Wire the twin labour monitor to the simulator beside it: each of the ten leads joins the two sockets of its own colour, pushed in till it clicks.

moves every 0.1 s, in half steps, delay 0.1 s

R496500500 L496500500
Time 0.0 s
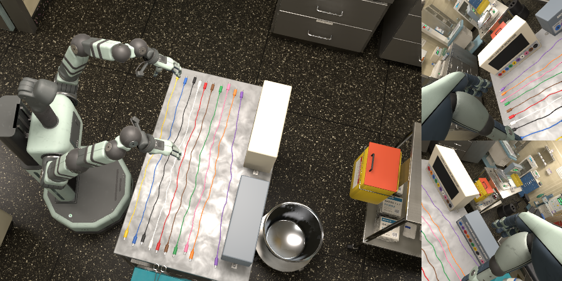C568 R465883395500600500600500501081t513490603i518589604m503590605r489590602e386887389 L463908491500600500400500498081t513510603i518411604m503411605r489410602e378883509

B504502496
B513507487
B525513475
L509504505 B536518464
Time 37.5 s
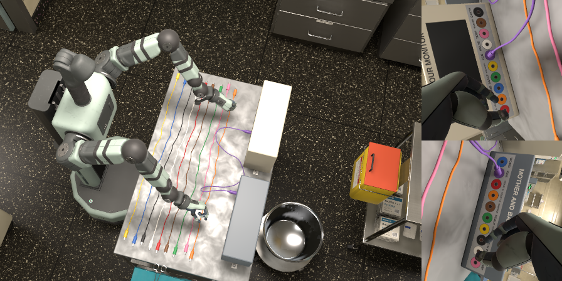C568 R498985355523569432595499530009t513524605i513555606m505536562r491534555e436887398 L535984499553571547433501574009t513476605i513446606m505463562r492467555e463888518

R479526414502554499500 L513526559500446500500
R481528422501550502500 L514528552500450500500
R483530430501544502500 L512530546501454502500
R488528447500532500500 L510528537501464502500
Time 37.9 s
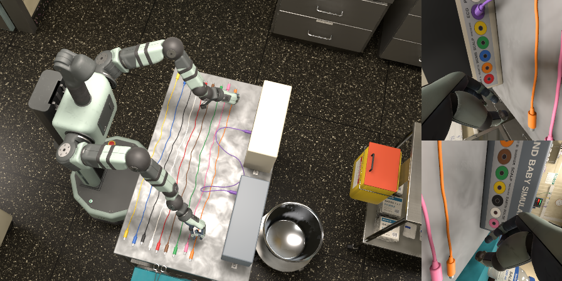C568 R493990337495570429600500492009t513524605i513555606m505536562r491534555e438896393 L537990511531571564410501543009t513476605i513446606m505463562r492467555e467897514

R490522463500522500500 L506524530500474500500
R493512481 L502512516
L498502507
R496498501500500500500
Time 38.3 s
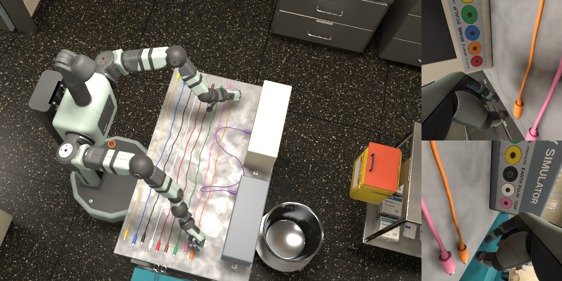C568 R491996328482571431597500475009t513524605i513555606m505536562r491534555e440903389 L539995517518571568403500525009t513476605i513446606m505463562r492467555e469905511

hold
hold
hold
hold
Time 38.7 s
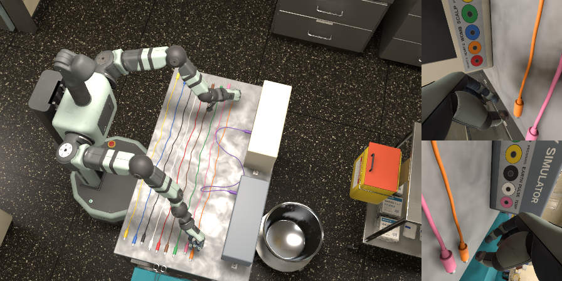C568 R491995328482571431597500475009t513524605i513555606m505536562r491534555e440903389 L539995517518571568403500526009t513476605i513446606m505463562r492467555e469905511

L498498501
R499498502
hold
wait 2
R492512500 L496514501
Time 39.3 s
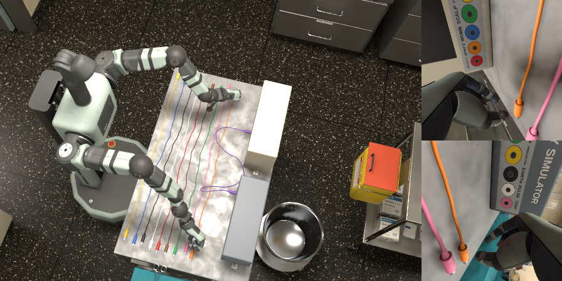C568 R491995329482571431597500475009t513524605i513555606m505536562r491534555e440903389 L539995517518571568403500526009t513476605i513446606m505463562r492467555e469905511

R486526502 L496528501500498500500
R486534502 L496536501
R492534500 L498534501
R496526499 L498528501
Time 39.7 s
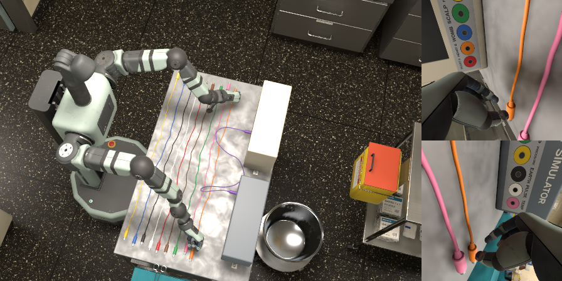C568 R490999329482571431597500475009t513524605i513555606m505536562r491534555e441906389 L539999517517571568403500525009t513476605i513446606m505463562r492467555e470909510

R496516501 L498518501
R496508501
hold
Ri499500500 L496500499t500500499
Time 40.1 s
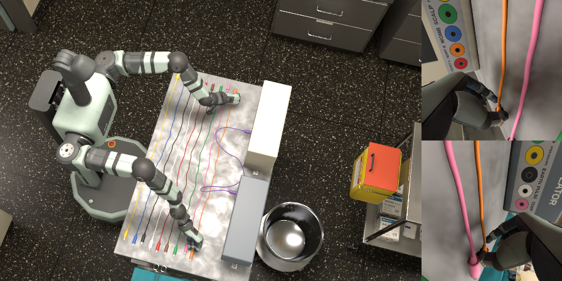C568 R489999329482571431597500475009t513524605i513555606m505536562r491534555e441910389 L539999517518571568403500525009t513476605i513446606m505463562r492467555e470912509

Rt500503500i500496500 Lt500496500i500503500
Rt500507500i500493500 Lt500494500i501506500
Li501507500
Rt500506499i501492499 Lt500494500i501508500
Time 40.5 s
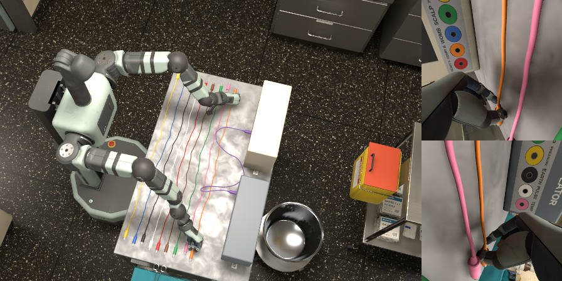C568 R489999329482571431597500475004t512528605i513552606m505536562r491534555e441910389 L539999517518571568403500525004t513472605i513448606m505463562r492467555e470912509

Rt500506500i501492499 Lt500494499i501508499
Rt500506500i501492499 Lt500494500i501508499
Rt501504499i501494498 Lt500497499i501506498
Rt501504498i501495498m500500498r500500498 Lt500496498i501508497m500500499r500500499
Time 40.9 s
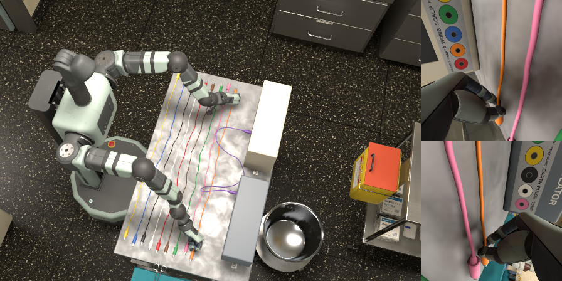C568 R489999329482571431597500475000t512532606i513548607m505536562r491534555e441910389 L539999517518571568403500525000t513468605i513452607m505463562r492467555e470912509

Rt501505498i501494498 Li501507498m500500498r500499498
Rt501509498i501492498m500500497r500500497 Lt501495498m500500497r500500498
Rt501510498 Lr500499498
hold
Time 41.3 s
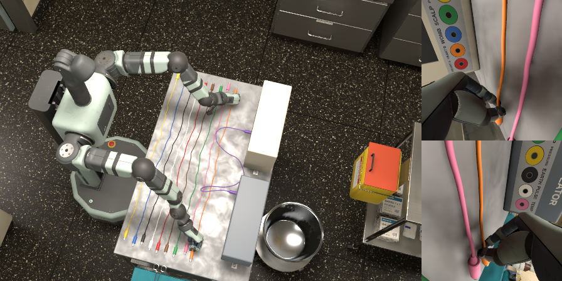C568 R489999329482571431597500475000t512530606i514545606m505537560r491534553e441910389 L539999517518571568403500525000t512469605i513453606m506463560r492466553e470912509

hold
R499482502500494500500 L496486501502508501500
R500464508500486500500 L496470499505516503500
R504452522499474498500 L496460499507528502500
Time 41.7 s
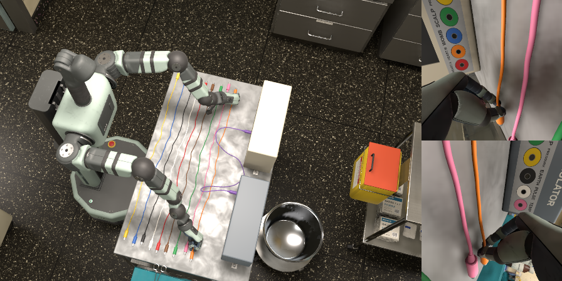C568 R489999329484571431598500478000t512531606i514546606m505537559r491534552e441909389 L539999517520570569404499529000t513469605i513453606m506463559r492465552e470911509

R503450534499462498500 L495462497507540504500e488452534
R508450547500454500500 L494462493510546506500
R512456555500450500500 L494464491510550506500
R516464560500448500500 L495466489510550506500
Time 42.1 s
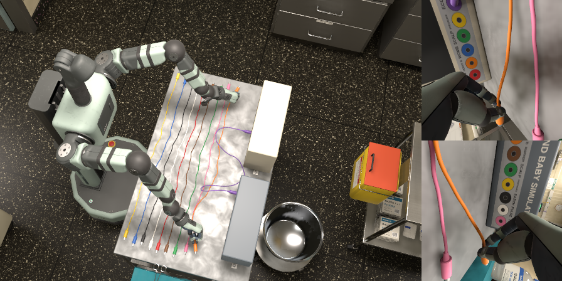C568 R492992337504571429600500506000t512531606i514546606m505537559r491534552e438897391 L538995516537567565416493554000t513469605i513453606m506463559r492465552e468900515

R516472560500448500500 L496466486510550506500
R517478564500448500500 L495468483512550507500
R519482565500448500500 L496470478512550507500
R519484565502448499500e497500490 L497478474510550506500
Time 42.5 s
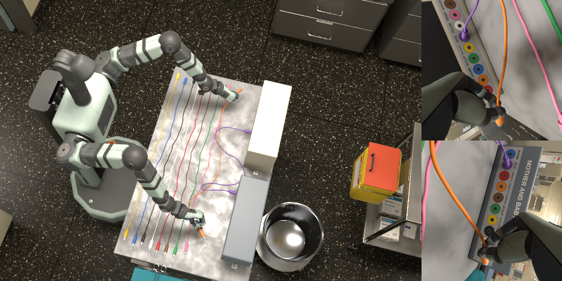C568 R497987351530570435591500542000t512531606i514546606m505537559r491534552e436890393 L538988513555564554441484579000t513469605i513453606m506463559r492465552e464891519

R521490565502448499500 L501484473510550506500
R525496562500446500500 L507494473510550506500
R527502561500446500500 L512506474510550506500
R530510558500448500500 L515518479512550507500
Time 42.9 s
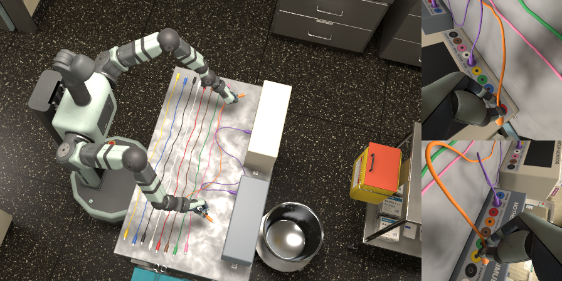C568 R502985364552570451568500573000t512531606i514546606m505537559r491534552e436891392 L540986506569564536474475593000t513469605i513453606m506463559r492465552e462889521

R533516555502450499500 L517520485512548507500
R535522545502452499500 L516522490510546506500
R533528533500456500500 L514522492507544504500
R527528518500468500500 L515520494507534504500
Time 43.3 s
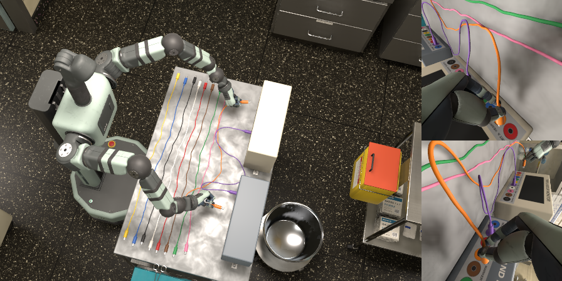C568 R511989376565571473538500592000t512531606i514546606m505537559r491534552e439900388 L544991503574565516509467594000t513469605i513453606m506463559r492465552e466896521

R523526508500480500500 L517518495505524503500
R519514503502490499500 L514512492502512501500
R515504500 L511504493
R508498500 L505498495
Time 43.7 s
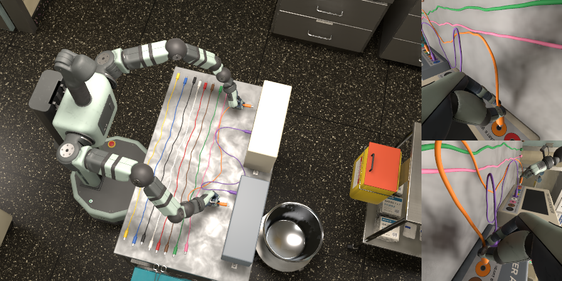C568 R516994378568571482526500597000t512531606i514546606m505537559r491534552e440911383 L548995501575566506524464590000t513469605i513453606m506463559r492465552e468906521

L499498498499500498500
hold
hold
R499500496 L505496497
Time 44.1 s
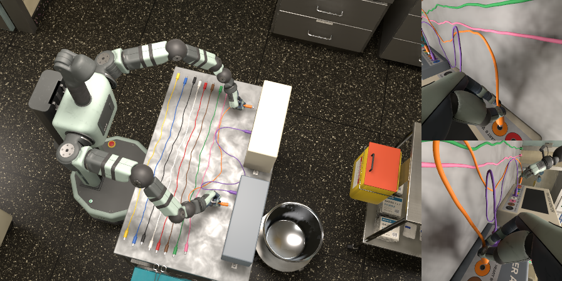C568 R517994378568571482526500597000t512531606i514546606m505537559r491534552e440912383 L548995501575566506524464590000t513469605i513453606m506463559r492465552e469907521

R500502492 L513496493
R502502491 L513496493
R504500491 L507498494
R505500495 L505500497
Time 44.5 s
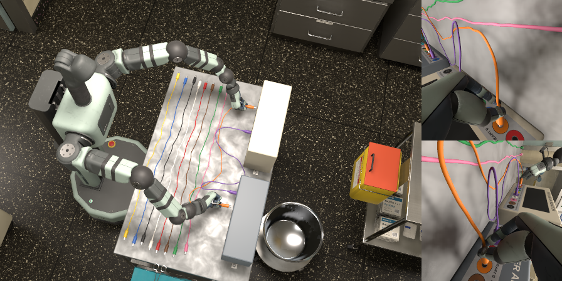C568 R518995376568571482526500597000t512531606i514546606m505537559r491534552e440913382 L551994500575566506524464590000t513469605i513453606m506463559r492465552e469909520

R506500498 L505500497
R506500500 L510498497499504498500
R509498502 L515496500499506498500
R511498503499506498500 L513496501499504498500
